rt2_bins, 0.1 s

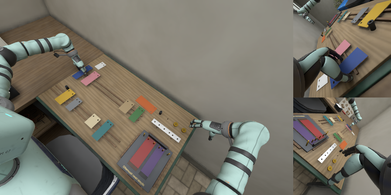R 554 -382 1026, 0 0 -100, 0 100 0, 81, tips 13 -10 103, 18 89 104, 3 90 105. L 487 413 873, 0 -2 -100, 0 100 -2, 35, tips 13 -7 105, 13 -72 105, 5 -36 63. Base. Camera 220 -240 1599, 47 24 -85, 61 -79 11

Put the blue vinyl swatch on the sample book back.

0 128 128 128 128 128 128 0 128 128 128 128 128 128 128 128 128 128 128 128 128 128 128 145 128 128 128 128 128 128 128 128 128 128 128 128
